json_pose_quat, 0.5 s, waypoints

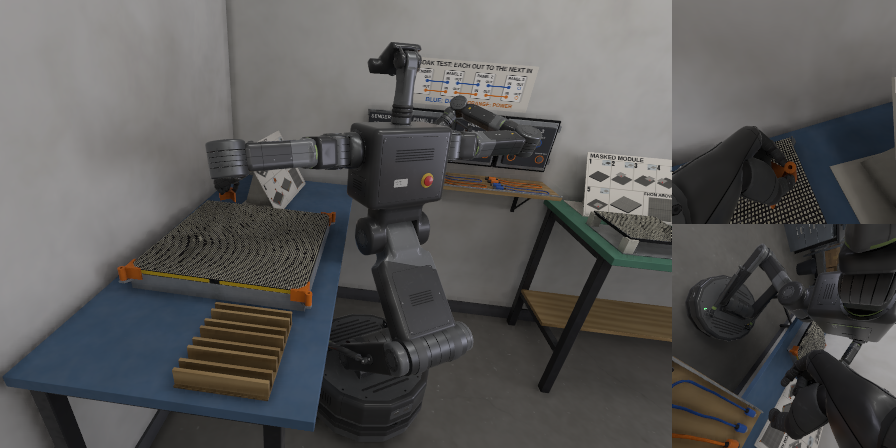R 287 -333 292, 58 35 -73, -71 65 -26, 21, tips 15 22 124, 15 72 125, 6 43 74, -10 40 66, -21 39 60. L 380 472 139, 44 -26 -86, -52 -85 -1, 1, tips 15 -36 124, 16 -60 125, 7 -45 63, -10 -43 56, -22 -42 51. Base. Camera -919 685 651, 80 -41 -44, -43 -90 7
{"right": {"position": [0.287, -0.333, 0.292], "rotation": [0.364, -0.417, 0.832, 0.026], "gripper": 0.021, "thumb": [0.015, 0.022, 0.124], "index": [0.015, 0.072, 0.125], "middle": [0.006, 0.043, 0.074], "ring": [-0.010, 0.040, 0.066], "little": [-0.021, 0.039, 0.060]}, "left": {"position": [0.380, 0.472, 0.139], "rotation": [0.065, 0.928, -0.262, 0.256], "gripper": 0.001, "thumb": [0.015, -0.036, 0.124], "index": [0.016, -0.060, 0.125], "middle": [0.007, -0.045, 0.063], "ring": [-0.010, -0.043, 0.056], "little": [-0.022, -0.042, 0.051]}, "base": [0.000, 0.000, 0.000]}

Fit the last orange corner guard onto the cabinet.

{"right": {"middle": [0.006, 0.043, 0.075], "ring": [-0.010, 0.040, 0.065]}, "left": {"position": [0.406, 0.525, 0.140], "rotation": [0.013, 0.962, -0.084, 0.259], "gripper": 0.000, "thumb": [0.017, -0.056, 0.116], "index": [0.019, -0.041, 0.117], "middle": [0.007, -0.044, 0.063], "ring": [-0.010, -0.042, 0.056], "little": [-0.021, -0.041, 0.052]}}
